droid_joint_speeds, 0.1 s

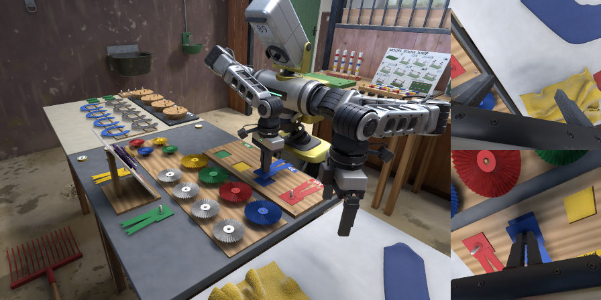R joints 118 -19 -109 84 -58 68 102, 304 163 64, 0 0 -100, -18 -98 0, 6. L joints 134 75 -125 86 -80 99 -31, 410 480 142, 0 0 -100, 64 77 0, 110. Torso joints 313. Base. Camera 893 721 537, -54 -71 -45, -80 60 0

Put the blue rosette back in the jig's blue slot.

[0.00, 0.00, 0.00, 0.00, 0.00, 0.00, 0.00, 1.00, 0.00, 0.00, 0.00, 0.00, 0.00, 0.00, 0.00, 0.00, 0.000, 0.000, 0.000, 0.00]
